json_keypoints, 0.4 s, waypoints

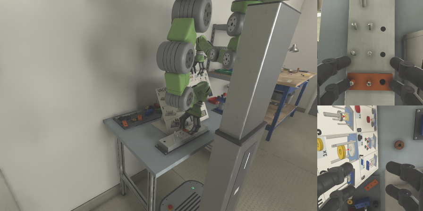R 482 -432 289, 0 0 -100, -100 3 0, 44, tips 18 -31 146, 18 30 146, -18 30 146, -18 -30 146. L 158 36 60, 0 39 -92, 100 -1 0, 53, tips 18 34 147, 18 -34 147, -18 -36 146, -18 36 147. Base. Camera -329 688 551, 69 -60 -40, -64 -77 4
{"right": {"points": [482.0, -431.2, 409.5, 514.1, -432.8, 289.5, 449.7, -430.6, 289.5], "thumb": [18.4, -30.6, 146.3], "index": [18.4, 29.8, 146.2], "middle": [-18.4, 30.1, 146.2], "ring": [-18.4, -29.8, 146.2]}, "left": {"points": [158.1, -11.0, 170.9, 194.3, 35.3, 60.2, 121.6, 35.8, 60.5], "thumb": [18.4, 34.5, 146.7], "index": [18.4, -34.2, 146.7], "middle": [-18.4, -35.5, 146.4], "ring": [-18.4, 35.9, 146.5]}, "base": [0.0, 0.0, 0.000]}

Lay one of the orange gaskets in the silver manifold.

{"right": {"points": [482.1, -431.2, 409.5, 514.3, -432.8, 289.5, 449.7, -430.7, 289.5], "thumb": [18.4, -30.1, 145.8], "index": [18.4, 30.1, 146.3], "middle": [-18.4, 30.4, 146.3], "ring": [-18.4, -30.1, 146.3]}, "left": {"points": [159.5, -10.9, 170.6, 203.0, 35.9, 59.8, 114.5, 35.7, 60.3], "thumb": [18.4, 42.4, 146.8], "index": [18.4, -42.2, 146.7], "middle": [-18.4, -31.9, 145.3], "ring": [-18.4, 31.6, 145.4]}}
